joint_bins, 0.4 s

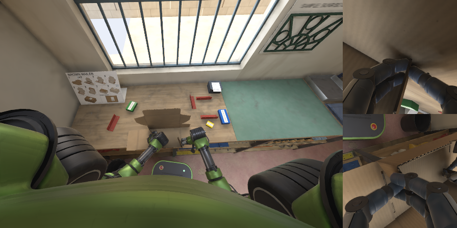R joints -24 -19 111 -6 -94 -70, 311 -53 86, -4 55 -83, -6 83 55, 0, tips 0 -3 143, 12 -4 141, -12 -5 142. L joints -31 -18 94 -35 -94 -1, 374 191 23, 59 19 -79, -60 76 -26, 0, tips 0 19 142, 12 5 142, -12 3 144. Torso joints 762. Base. Camera 91 6 949, 47 6 -88, 12 -99 0

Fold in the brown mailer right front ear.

95 133 131 119 118 119 0 128 115 134 128 139 133 128 138 132 128 128 128 128 128 128 0 128 128 128 128 128 128 128 128 128 128 128 128 128
